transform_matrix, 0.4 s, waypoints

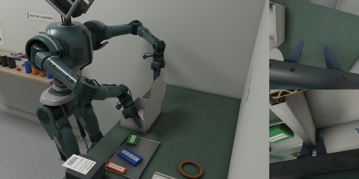R 476 -29 845, 57 1 -82, 1 100 1, 9. L 427 330 971, 0 1 -100, 0 100 1, 50. Base. Camera 898 -1064 1592, -37 82 -44, 91 42 3
right matrix: -0.821 0.006 0.571 0.476 0.011 1.000 0.006 -0.029 -0.571 0.012 -0.821 0.845; gripper: 0.009
left matrix: -1.000 0.000 -0.005 0.427 0.000 1.000 0.014 0.330 0.005 0.014 -1.000 0.971; gripper: 0.050
base: 0.000 0.000 0.000

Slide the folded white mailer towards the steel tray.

right matrix: -0.822 0.006 0.569 0.476 0.013 1.000 0.009 -0.029 -0.569 0.015 -0.822 0.844; gripper: 0.008
left matrix: -1.000 0.000 -0.005 0.427 0.000 1.000 0.015 0.329 0.005 0.015 -1.000 0.971
base: 0.043 0.000 0.000
